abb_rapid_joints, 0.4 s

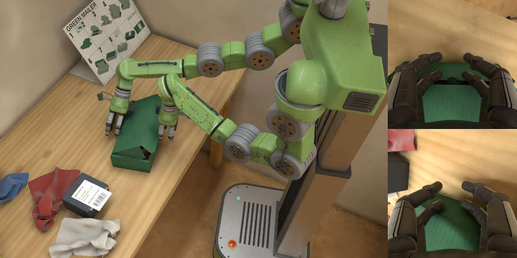R joints -9 38 23 23 56 -84 112, 686 24 876, 16 53 -83, 12 -85 -52, 31, tips 19 -23 147, 18 23 146, -18 23 147, -18 -23 147. L joints -27 -14 67 54 47 -133 -14, 470 9 909, 6 1 -100, -1 100 1, 34, tips 18 25 147, 18 -25 146, -18 -25 147, -18 25 147. Torso joints 748. Base. Camera 232 900 2113, 10 -61 -79, -98 -19 2
T_ROB_R: MoveAbsJ [-8.9,38.1,23.3,22.9,56.2,-84.1,111.7], vmax, fine, tool0;
T_ROB_R: g_MoveTo 30.9;
T_ROB_R: Set_thumb [18.8,-23.5,146.8];
T_ROB_R: Set_index [18.4,23.5,146.4];
T_ROB_R: Set_middle [-18.4,22.7,146.6];
T_ROB_R: Set_ring [-18.4,-22.8,146.9];
T_ROB_L: MoveAbsJ [-27.0,-13.5,67.4,54.3,47.3,-133.4,-14.0], vmax, fine, tool0;
T_ROB_L: g_MoveTo 33.6;
T_ROB_L: Set_thumb [18.2,25.0,146.9];
T_ROB_L: Set_index [18.4,-24.6,146.3];
T_ROB_L: Set_middle [-18.4,-25.5,146.9];
T_ROB_L: Set_ring [-18.4,25.5,146.6];
Set_torso [747.5];
Set_base [0.0,0.0,0.0];

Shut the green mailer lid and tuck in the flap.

T_ROB_R: MoveAbsJ [-8.9,37.7,23.6,23.1,56.2,-84.1,111.8], vmax, fine, tool0;
T_ROB_R: g_MoveTo 30.8;
T_ROB_R: Set_thumb [18.9,-23.3,146.8];
T_ROB_R: Set_index [18.4,23.2,146.4];
T_ROB_R: Set_middle [-18.4,23.7,146.6];
T_ROB_R: Set_ring [-18.4,-22.8,145.9];
T_ROB_L: MoveAbsJ [-25.5,-7.4,64.0,51.3,45.3,-131.0,-16.7], vmax, fine, tool0;
T_ROB_L: Set_thumb [18.2,24.6,146.9];
T_ROB_L: Set_index [18.4,-24.7,146.3];
T_ROB_L: Set_middle [-18.4,-25.2,147.2];
T_ROB_L: Set_ring [-18.4,24.5,146.6];
